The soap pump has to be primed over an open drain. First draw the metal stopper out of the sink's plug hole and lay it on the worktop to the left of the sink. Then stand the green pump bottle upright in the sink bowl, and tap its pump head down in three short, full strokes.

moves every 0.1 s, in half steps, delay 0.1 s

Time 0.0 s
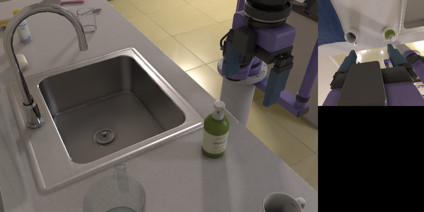C541 R543591365500600500451500587094e554545430

hold
R495506504500502500500
R487514512500506500497
R474526526501512502500
R458542539503518503494
R445556551503522503500
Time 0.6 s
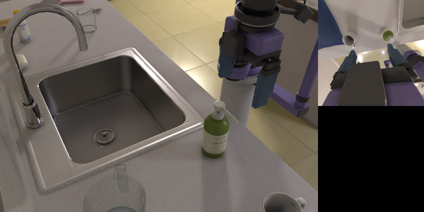C541 R538595369499600501457499590094e554545433

R437564558503526503491
R436566561504528505500
R437566558504528505500
R437566558504526505496
R436566559502526506493
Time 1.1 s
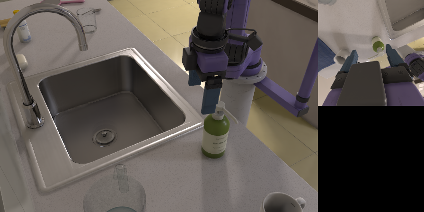C541 R521613385497600505481495598081e551544442

R436568559502526506500
R437568558502528506497
R437568558502528506500
R437568558502526506497
R437568556503526507500
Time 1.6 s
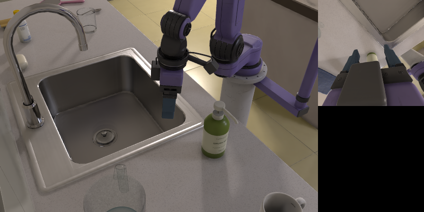C541 R502635403493599509510492599072e543544443

R438568556503528507497
R438570556502528506500
R438572556500526506497
R440572555501526508500
R440572553501526508497
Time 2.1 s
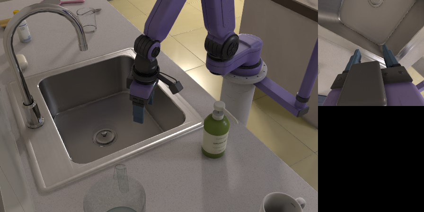C541 R487652417491599512534492594066e530546439

R439574551501526508500
R439574551501528508497
R441574550501528508500
R441576550501526508500
R440578548499526509500
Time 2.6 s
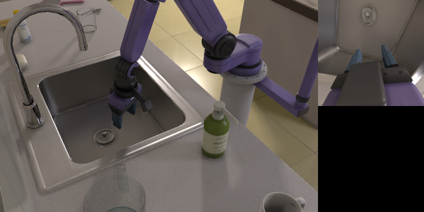C541 R470674432488598516557494582060e508556436

R442578548499526509500
R445574544499524509500
R447570539501522508500
R458554530501518508500
R473534520500512506500
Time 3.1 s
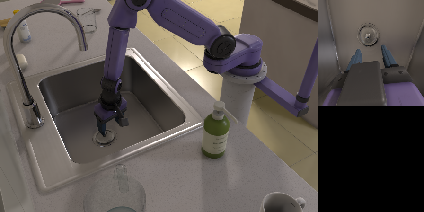C541 R456695444485597519575498566060e487574438

R484516509500506504500
R493506503
hold
hold
hold
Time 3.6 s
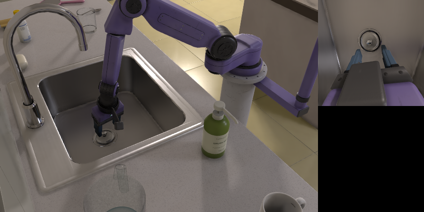C541 R453698446483597520578500563060e484579440

hold
R492506506500500500496
R483518511500500500488
R484532513
R487540512500500500485
R492534506
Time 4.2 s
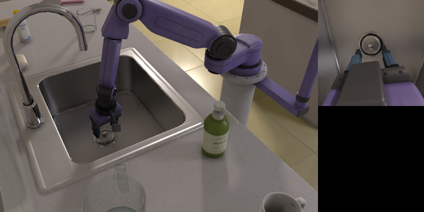C541 R450704449483597520578500563045e480585441

R498524501
R500512500
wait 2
R500500500500500500460
R500500500500500500460
R500500500500500500460
hold
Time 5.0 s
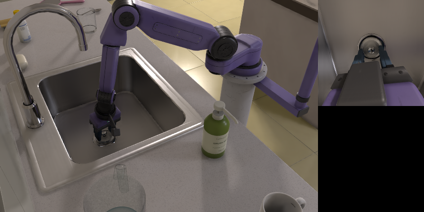C541 R449708449483597520578501563045e479588441

hold
R500500500500500500479
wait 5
R504490498
R509476496
R523454488
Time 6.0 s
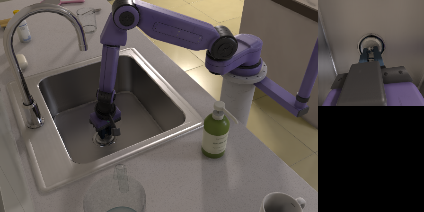C541 R450707449483597520578500563019e479587441

R537438480
R550426473
R561422469
R565420465
R565420463
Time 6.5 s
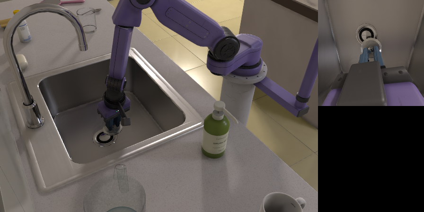C541 R461689443483597520578501563019e492570437

R564422461
R564422456
R563424453
R561426449
R557430440
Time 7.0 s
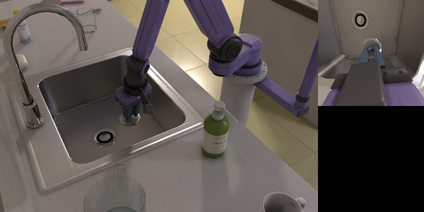C541 R478667431483597520578501563019e517553434

R554436430
R554452420
R552468410
R549486404
R547502403
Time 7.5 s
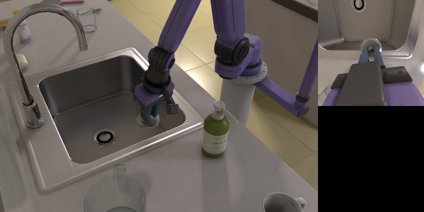C541 R493652411483597520578500563019e536547431

R547514403
R545520404
R541530410
R536540418
R526540442
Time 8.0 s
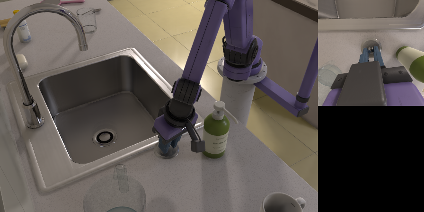C541 R506656384483596520578500563019e540553413

R515536468
R505528485
R501520493
hold
hold
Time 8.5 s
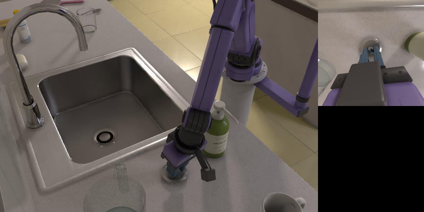C541 R510665375483597520578500563019e539559403

R500502500500500500526
hold
hold
R499502503
R499498503
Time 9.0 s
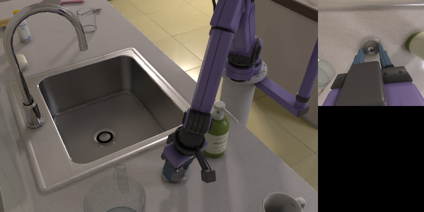C541 R510665375483597520578500563045e539559403

R498488501
R500472500499500498500
R503448501
R506428504497500497505
R512412508493500494500
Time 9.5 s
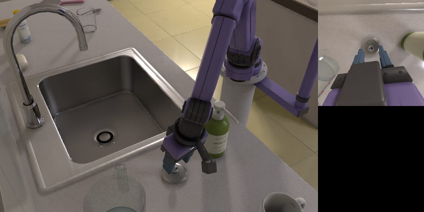C541 R510657375484597519578500563045e541556407

R518404512491500493508
R524402516490500491500
R531404522492500490504
R538410530493500492500
R545418536493500492503
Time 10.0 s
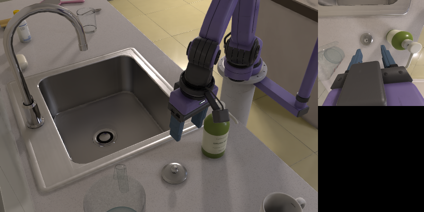C541 R518628381492599509578501563057e552545430

R557434544492500490500
R566454551492500490500
R566484551493500492500e537502580
R557508544493500494500
R539518532496502495500
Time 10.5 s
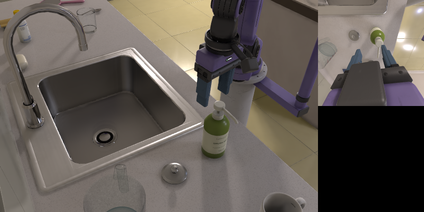C541 R534619393499600501577500563060e563544452

R525518518
R512510508499500498500
hold
hold
hold
R500510500
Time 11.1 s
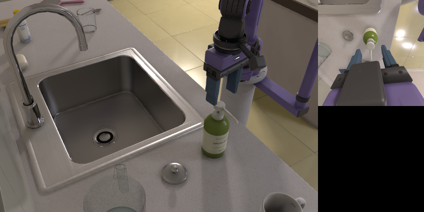C541 R538621396500600500578500563060e565545455

R499524498
R499540498
R500552500
R500550500
R500540500
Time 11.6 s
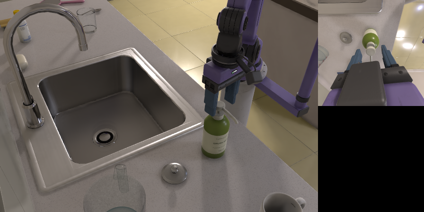C541 R537631396500600500578500563060e563544451

R500528500
R500518500
R500510500
hold
hold
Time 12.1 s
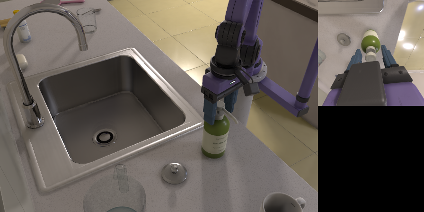C541 R537637396500600500578500563060e561544448

R500498500500500500460
R500498500500500500460
R500500500500500500460
hold
R500500500500500500470
hold
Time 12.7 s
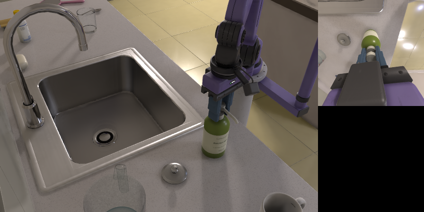C541 R537636396500600500578500563027e561544448

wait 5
R499490503
R494478507
R475464519
R455454533
R439460551
R424472562
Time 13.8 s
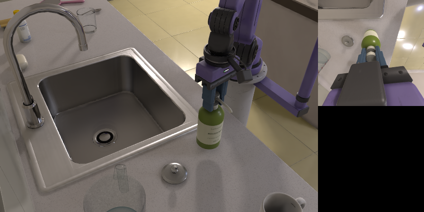C541 R532629400500600500578500563027e562545454

R417482566
R415488567
R414496565
R414506564
R414522559
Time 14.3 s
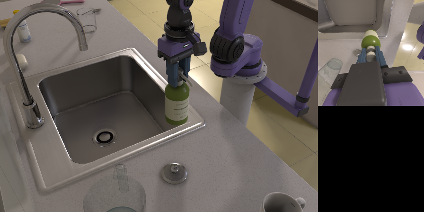C541 R510625418501600500578500563027e559545458

R415538552
R422556541
R429572531
R439584521
R448590515
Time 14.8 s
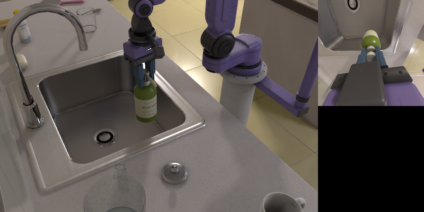C541 R488638431500600500578500563027e539544454

R456596509
R466600506
R476600504
R486594502
R493574499
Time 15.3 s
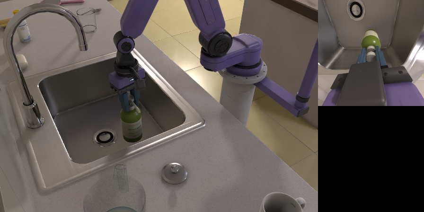C541 R476665435500600500578500563027e511551447

R497552499
R497532499
R500518500
R500506500
hold
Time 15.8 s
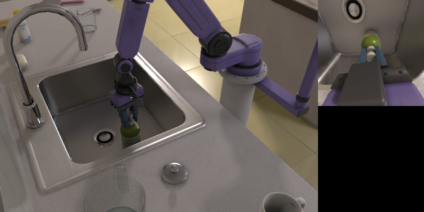C541 R475679435500600500578500563027e499559443

hold
R502504499500500500519
hold
hold
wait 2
R500500500
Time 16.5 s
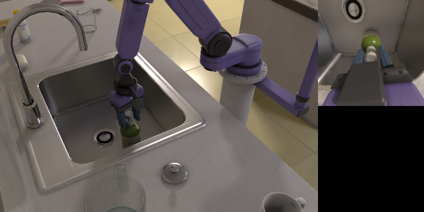C541 R475679435500600500578500563046e499559443

R500492500
R500482500
R500468500
R500450500
R500448500
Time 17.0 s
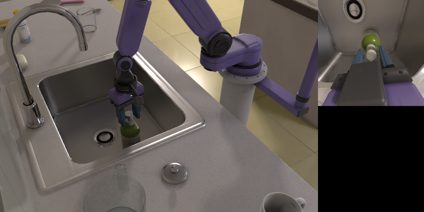C541 R475674435500600500578500563046e505555445

R500460500
R500478500
R500492500
hold
hold
